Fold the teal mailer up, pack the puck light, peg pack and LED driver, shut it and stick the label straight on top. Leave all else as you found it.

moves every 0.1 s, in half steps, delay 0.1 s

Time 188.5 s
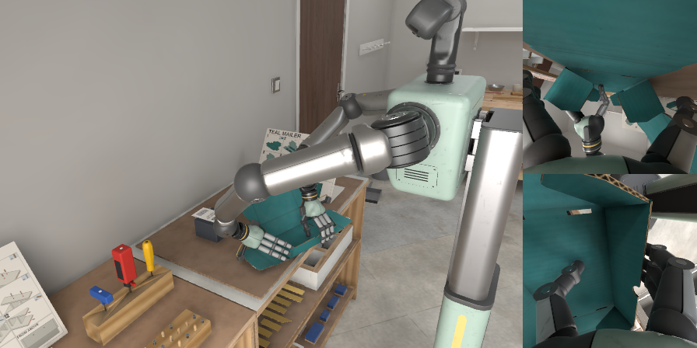C524 R545700553516597480561474425077t500452645i523548647m500547647r477548647e584589602 L502699540564561547437506578126t500602625i523398628m500399629r477397628e493600457

R503512498t500498501
Rt500497501
Rt500496501
R505510497t500495501
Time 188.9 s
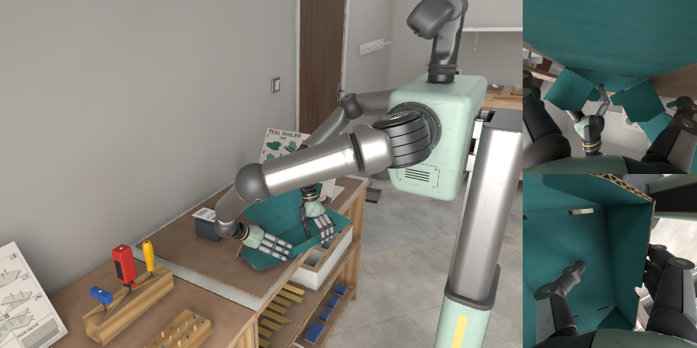C524 R545701553515597482561476424076t500454644i523548647m500547647r477548647e584590602 L502699540564561547437506578126t500602625i523398628m500399629r477397628e493600457

Rt500494501
hold
Rt500493501 L502498496
hold
Rt500492501
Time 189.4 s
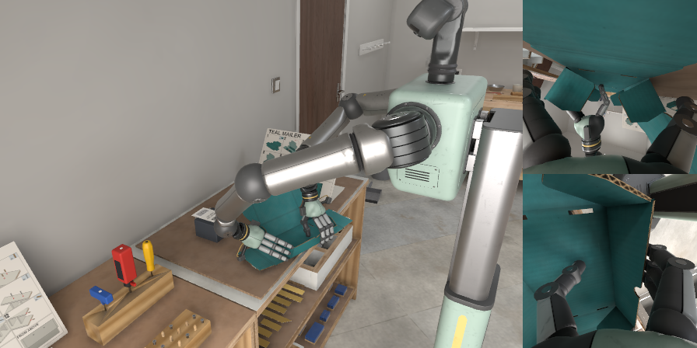C524 R545701553515597482561477424076t500453645i523548647m500547647r477548647e584589602 L502699540564561547437506578126t500602625i523398628m500399629r477397628e493600457

hold
Rt500492500
Rt500492500i500493500m500494500r500493500
Ri500484500m500484500r500484500
Ri500485501m500485501r500485501
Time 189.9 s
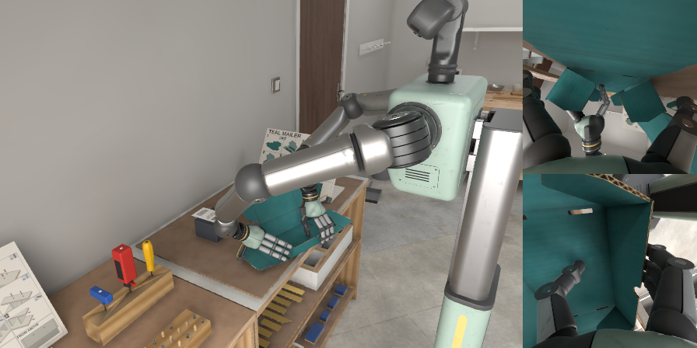C524 R545700553515597482561477424075t500452645i523545647m500545647r477545647e584589602 L502699539564561547437506578126t500602625i523398628m500399629r477397628e493600457

Ri500487501m500487501r500487501
Ri500487500m500487500r500488500
Rt500492500i500487499m500487499r500487499
Ri500488499m500486499r500487499
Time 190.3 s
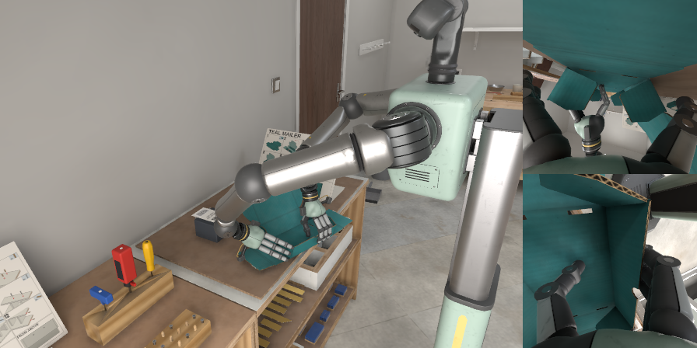C524 R545700553515597482561477424056t500452645i523526647m500526647r477526647e584589602 L502699539564561547437506578126t500602625i523398628m500399629r477397628e493600457

Ri500487498m500487498r500487498
Ri500488498m500487498r500488498
Ri500488498m500487497r500488498
Ri500490499m500489498r500489499
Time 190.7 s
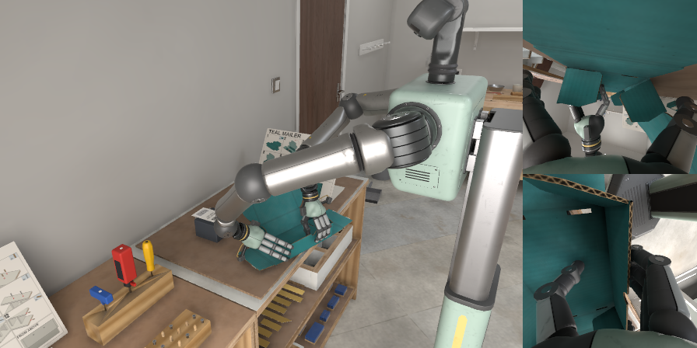C524 R545700553515597482561477424046t500451645i523516646m500515646r477516646e584589602 L502699539564561547437506578126t500602625i523398628m500399629r477397628e493600457

Ri500495500m500494499r500494500
Ri500501501m500500499r500499500
L501498502
L507500507
Ri500508499m500508501r500509499 L512502511
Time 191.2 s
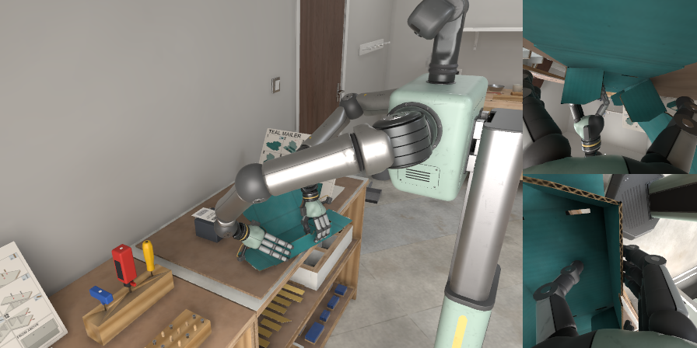C524 R545700553515597482561477424045t500450645i523513647m500513646r477513647e584590602 L502699539564561547437506578126t500602625i523398628m500399629r477397628e493600457

Ri500508498m500511502 L518504512
Ri500508498m500514502r500508498 L515502511
Ri500502500m500505501r500507499 L517500510
Ri500498501m500497500r500503500 L515498507
